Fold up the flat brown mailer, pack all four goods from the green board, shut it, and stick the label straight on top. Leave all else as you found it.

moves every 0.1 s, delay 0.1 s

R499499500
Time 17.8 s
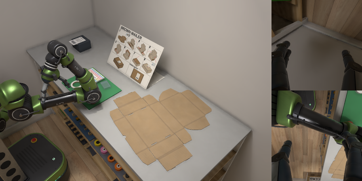C542 R398699468500600500564500577126t500425646i512574647m488574647e437724494 L257858599495588548435533431126t500575645i512426647m488426647e262805499

L500499500
R499496500e500497500 L500497500e500497500
R499493499e500493500 L499493500e500493500
R499488499e500489500 L499488500e500488500
R499484499e500485500 L499484500e500484500
R499480500e500481501 L500480500e500480500
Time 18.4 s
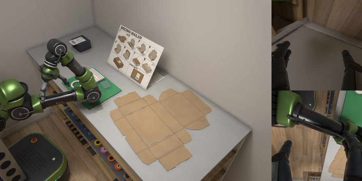C542 R398696468500600500564500577126t500425646i512574647m488574647e437721494 L257855599494588548435533431126t500575645i512426647m488426647e262802499

R499476500e500477501 L500476500e500476500
R499472500e500473501 L500472500e500473500
R498468499e500469501 L499469500e500472500
R498466499e500466501 L499467499e500472500
R499467499e500467501 L499468499e500473500
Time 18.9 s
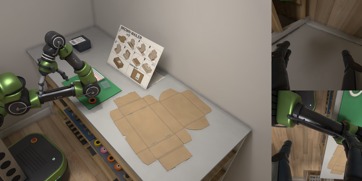C542 R398685468500600500564500577126t500425646i512574647m488574647e437709494 L257843599495588548435533431126t500575645i512426647m488426647e262792499

R499469500e500470500 L499470499e500473500
R499472500e500472500 L500472500e500473500
R499472500e500473501 L500472500e500473501
R499474499e500475500 L500474500e500473501
R499473499e500474500 L499473500e500473500
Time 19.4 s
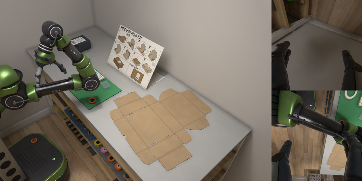C542 R398673469500600500564500577126t500425646i512574647m488574647e437698494 L257831599494588548435533431126t500575645i512426647m488426647e262781499

R499472499e500473500 L499472500e500473500
R498472500e500473501 L499473500e500473500
R498473500e500473501 L499474500e500473500
R498474500e499474501 L500474500e500473500
R499472499e500473500 L500472500e500473500
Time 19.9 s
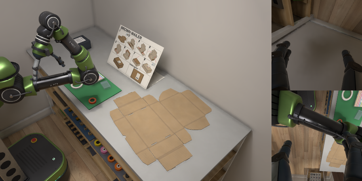C542 R398662469500600500564500577126t500425646i512574647m488574647e437687494 L257821599494588548435533431126t500575645i512426647m488426647e262770499

R499472499e500473500 L500472499e500473500
R499472499e500473500 L499472499e500473500
R499473500e500473501 L499473499e500473500
R499473500e500474501 L499473500e500473500
R499473500e500474501 L499474500e500473501
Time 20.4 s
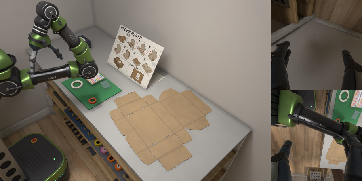C542 R398651469500600500564500577126t500425646i512574647m488574647e437676494 L257809599494588548435533431126t500575645i512426647m488426647e262759499

R499473499e500474501 L499474500e500473501
R498473499e500474500 L499474500e500473500
R498473499e500474500 L500473500e500473500
R498471500e500472501 L500472500e500473500
R499472500e500473501 L500472500e500473500
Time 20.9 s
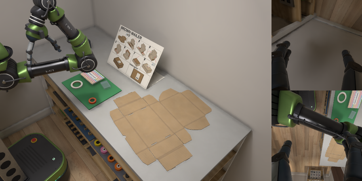C542 R398640468500600500564500577126t500425646i512574647m488574647e437665494 L257799599494588548435533431126t500575645i512426647m488426647e262748499

R499472500e500473501 L499473500e500473500
R499472499e500473500 L499472500e500473500
R499473499e500474500 L499473500e500473500
R498472499e500473500 L499472499e500473500
R498472500e500473501 L499473499e500473500
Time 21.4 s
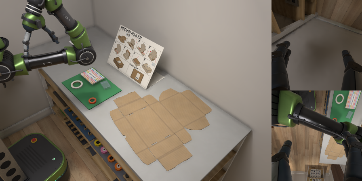C542 R398629468500600500564500577126t500425646i512574647m488574647e437654494 L257787599494588548435533431126t500575645i512426647m488426647e262737499

R498473500e500474501 L499474499e500473500
R499472500e500473501 L499473500e500473501
R499473499e500474500 L499473500e500473501
R499472499e500473500 L499472500e500473501
R498472499e500473500 L499473500e500473500
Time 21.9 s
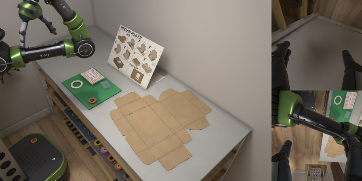C542 R398618469500600500564500577126t500425646i512574647m488574647e437643494 L257776599494588548435533431126t500575645i512426647m488426647e262726499

R498473499e500474501 L500473500e500473500
R498472500e500473501 L500473500e500473500
R499472500e500473501 L499473500e500473500
R499472500e500473501 L499473499e500473500
R499474499e500475500 L499475499e500473500
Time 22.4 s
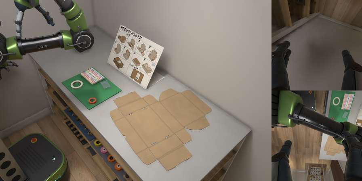C542 R398607469500600500564500577126t500425646i512574647m488574647e437632494 L257766599495588548435533431126t500575645i512426647m488426647e262715499

R498478499e499479500 L499478499e500473500
R498482499e499483500 L499482500e500475500
R498486499 L499486500e500481501
R499490500 L499490500e500489501
hold
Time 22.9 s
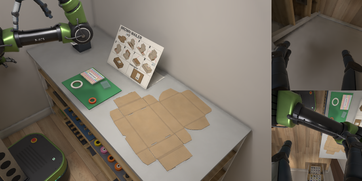C542 R398600468500600500564500577126t500425646i512574647m488574647e437625494 L257759599494588548435533431126t500575645i512426647m488426647e262706499

hold
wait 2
R498499499
R498496499e500497500 L499497500e500497500
R498489499e500490500 L499490500e500490500
R498480499e500481501 L499481500e500481500
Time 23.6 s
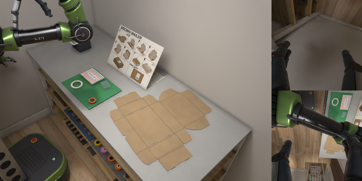C542 R398599469500600500564500577126t500425646i512574647m488574647e437623494 L257757599494588548435533431126t500575645i512426647m488426647e262705499

R498474499e500475501 L499474500e500475500
R498473499e500474501 L499473499e500473500
R498478499e499479501 L499478499e500477500
hold
R499494500
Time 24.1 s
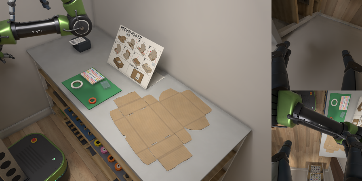C542 R398590468500600500564500577126t500425646i512574647m488574647e437614494 L257748599495588548435533431126t500575645i512426647m488426647e262695499

L500498500
hold
hold
hold
hold
hold
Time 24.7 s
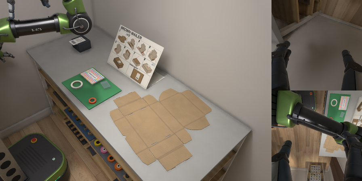C542 R398589469500600500564500577126t500425646i512574647m488574647e437614494 L258747599494588548435533431126t500575645i512426647m488426647e262695499

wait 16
R498501492490502509500t500505500i500495500m500495500 L504496505502500498500t500495500i500505500m500505500
R497502484480504519500t500512500i500488500m500488500 L510491510504500497500t500488500i500512500m500512500
R497499478471504527500 L515488515505500495500t500488500i500512500m500512500
R498493477466504530500t500511499i500490499m500490499 L518487517505500494500t500489500i500511500m500511500
R500485477464502531500t500511499i500489499m500489499 L519486518506500494500t500489500i500511500m500511500
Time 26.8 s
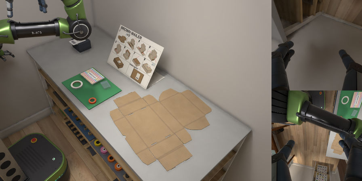C542 R397589463479596479563529572109t500436646i512562647m488562647e434628494 L261745603497586551437538433109t500564646i512438647m488438647e261696501

R502478479462500531500t500511500i500489500m500489500 L520486519506499493500t500489500i500511500m500511500
R507471482461497531500t500512500i500488500m500488500 L521486518506499493500t500489500i500511500m500511500
R513465487461495531500t500513497i500487497m500487497 L522486518506499492500t500489499i500511498m500511498
R521461493460493531500t500512493i500488493m500488493 L523486519506499492500t500489495i500511494m500511494
R528459500460492531500t500513487i500487487m500487487 L525487519505499491500t500489490i500512489m500512489
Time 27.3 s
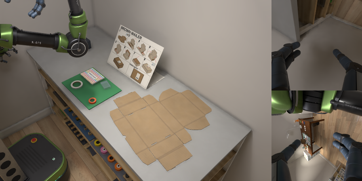C542 R399578455445555437537583541073t500454644i512544645m488544645e426649493 L270739610505581558442549436076t500547645i512454646m488454646e261697506

R537459508461490531500t500512487i500488487m500488487 L526488519505498491500t500487485i500513486m500513486
R544460514462488530500t500510492i500492493m500492493 L527488519505498491500t500488488i500511489m500511489
R551464522463486530500t500506498i500497499m500497499 L527488519504497490500t500497499i500501500m500501500
R556469528464485530500t500501498i500499498m500499498 L528488519504497490500t500491497i500506498m500506498
R560476536465484530500t500501498i500498498m500498498 L529489519503496489500t500498498i500502498m500502498
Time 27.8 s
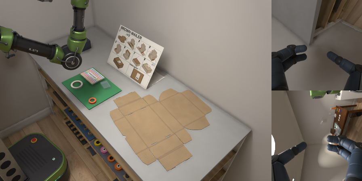C542 R416561459447490416493599492044t500470631i512531633m488531633e415665490 L281734619512576564451560437047t500533633i512468634m488468634e261698513

R564483541466483529500 L530489519503496489500t500499497i500502497m500502497
R566492547467482529500t500504499i500497499m500497499 L531490518502496488500t500499498i500502498m500502498
R568500551468482529500t500501500i500499500m500499500 L532490518501496488500t500500499i500500499m500500499
R568510555470481529500 L533492517500495488500
R567518558471481528500 L533492518500494488500
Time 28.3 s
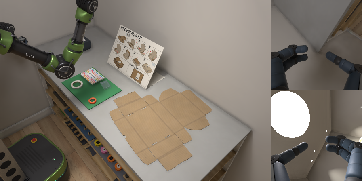C542 R444555477483437425464575445039t500472629i512528631m488528631e405676487 L294730626520572567464569437039t500528629i512473630m488473630e263699522

R564527561472481528500 L534494517499494488500i500500501m500500501
R560534562474481528500 L533495516498494488500
R550537556478483525500 L529496514497494489500
R540536548481485521500 L525497511497494490500
R532534541484487518500 L521497509497495492500
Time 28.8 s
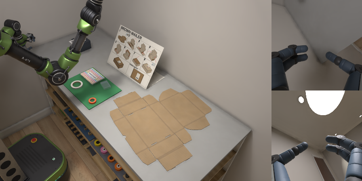C542 R470566502528416453461535415040t500471629i512528631m488528631e397683484 L308728633525570567482571433040t500529629i512472631m488472631e266699531

R532540543484486520500 L523497510496494491500
R535551549482484523500 L527498511495493490500
R535564556480483527500 L531499512493492489500
R533573558480482528500 L532501512492491489500
R527579558480482529500 L532501511491490489500
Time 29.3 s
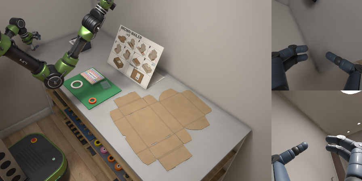C542 R486586522560422483474502403040t500471629i512528631m488528631e391687481 L319728637528571565498568427040t500529629i512472631m488472631e270699539

R521583555481482529500 L531502510490490490500
R514587552481482530500 L531502509488489490500
R508589548481482530500 L530503508487489491500
R501592545482482530500 L529503507486489491500
R495592541483483530500 L528504505486489492500
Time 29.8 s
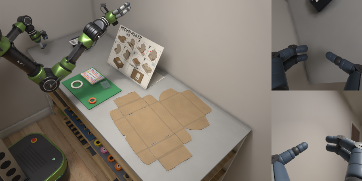C542 R494622545587454518505472404040t500471629i512528631m488528631e385690479 L332729641528577558518555418040t500529629i512472631m488472631e276696549

R489594537483484530500 L526504504485489493500
R484593533483484530500 L525505503485488493500
R478592529484485530500 L523505502484488494500
R473590525484486531500 L522505500483488495500
R468588521484486531500 L521505499483489496500
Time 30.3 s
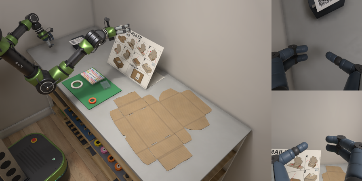C542 R489661561590499544540460417040t500471629i512528631m488528631e381692478 L343732643527585545537534413040t500529629i512472631m488472631e282693558

R465585517484487531500 L520505498483489496500
R461583513484487532500 L518505497483489497500
R458580510484488532500 L516504496482489498500
R455575506484489532500 L514503495482489499500
R453571503484491532500 L513503494482489499500
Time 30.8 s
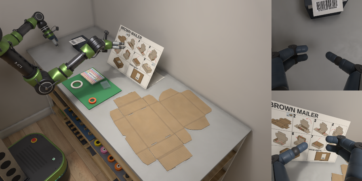C542 R474697568571546554569469435040t500471629i512528631m488528631e380692478 L351734641525593527551511415040t500529629i512472631m488472631e287688567

R452565500484492533500 L511503493482489499500
R450560499483493533500 L510503493483490500500
R450554498483494534500 L509502493483490500500
R450549497483495535500 L508502493483491501500
R452541498482498536500 L507501492484491501500
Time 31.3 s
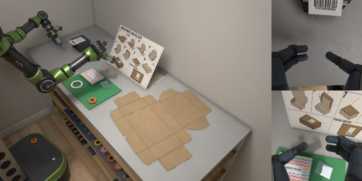C542 R454724568535582545585492448040t500471629i512528631m488528631e382691482 L355736638522597507564491423040t500529629i512472631m488472631e290684573

R455533501481501536500 L505501492484491502500
R459523506481504536500 L504500492485491502500
R464513512481508536500 L503500492485492502500
R473504513485508529500 L502500494488494501500
hold
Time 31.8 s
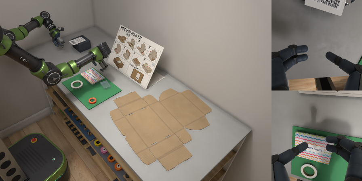C542 R436736570490597521579521442040t500471629i512528631m488528631e391683492 L357736635520597488573477435040t500529629i512472631m488472631e292680578

R493499503496503508500 L500499497497498500500
hold
hold
R499499499
hold
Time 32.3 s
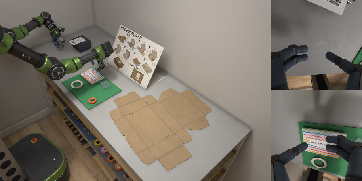C542 R433736571480597516574526438040t500471629i512528631m488528631e392681494 L358736634520597484575474438040t500529629i512472631m488472631e292680578

hold
B500498499
B501493498
B502485496
L501499498 B504477493
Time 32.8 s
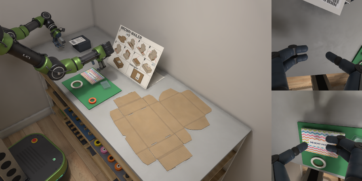C542 R435736569480597516574525438040t500471629i512528631m488528631e395681492 L360737633520597483574474438040t500529629i512472631m488472631e295680576

B505470490
B506463488
B506457487
B507451485
B508446483
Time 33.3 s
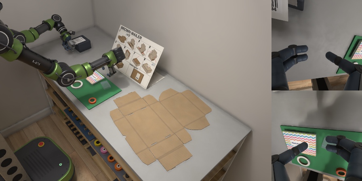C542 R458736552481597517571526434040t500471629i512528631m488528631e413681476 L386737619519597483571474435040t500529629i512472631m488472631e318680566

B508441482
B509437481
B509433479
B510431478
B510429478
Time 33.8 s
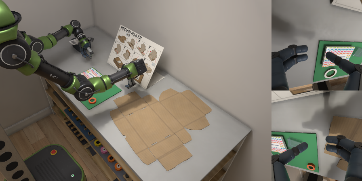C542 R492736521482597519566526429040t500471629i512528631m488528631e442681449 L425737593518597481566474430040t500529629i512472631m488472631e353680545

B510428478
B510428478
B510429478
B510430478
R499499500 B509432479
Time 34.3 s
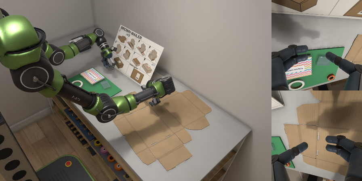C542 R527736483484597520560526424040t500471629i512528631m488528631e471681416 L467737561516597480560475424040t500529629i512472631m488472631e391680519

B509435480
B508439481
B508444483
B507450484
B507455486
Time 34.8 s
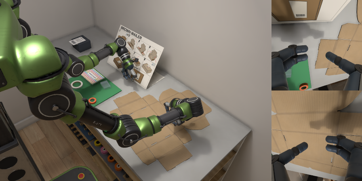C542 R554736450485597521555526420040t500471629i512528631m488528631e494681387 L499736531514597479555475420040t500529629i512472631m488472631e420680495

B506461488
B505468490
B504475492
B503482494
B501490497
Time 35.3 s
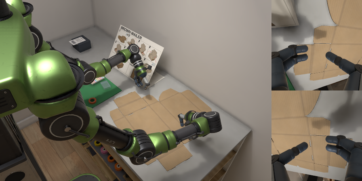C542 R567736433486597522552526419040t500471629i512528631m488528631e504681372 L515736516514597479552475418040t500529629i512472631m488472631e435680483

hold
hold
hold
hold
hold
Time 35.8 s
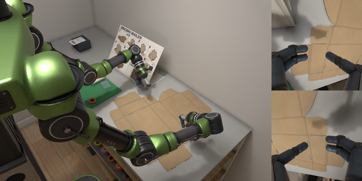C542 R567736433486597522552526418040t500471629i512528631m488528631e505681371 L515737516514597478552474419040t500529629i512472631m488472631e435680482

hold
hold
hold
hold
R502512501 L504512500
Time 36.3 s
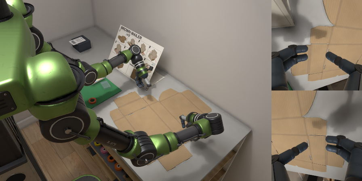C542 R567736432486597522552526418040t500471629i512528631m488528631e505681371 L515737515514597478552474418040t500529629i512472631m488472631e436680482

R505525501500501500500 L509524500500501500500
R508535501 L513535500
R509537501500502499500 L514537500500502500500
R506531501 L509531500
R502524500 L504523499
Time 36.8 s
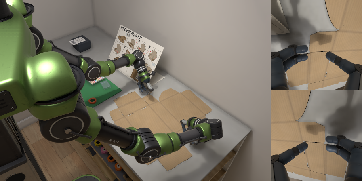C542 R570749433486597522550526418040t500471629i512528631m488528631e510677373 L520749516513597478551474418040t500529629i512472631m488472631e442673487

R499516500 L499516499
R499511499 L498511499
R499506500
hold
L499500499
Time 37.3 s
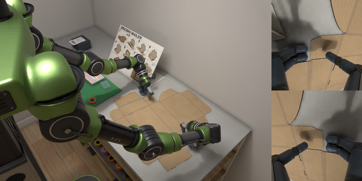C542 R571754433487597522550526417040t500471629i512528631m488528631e512675374 L520754516513597478550474417040t500529629i512472631m488472631e445670489

hold
hold
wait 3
R498498498 L498497498
hold
hold
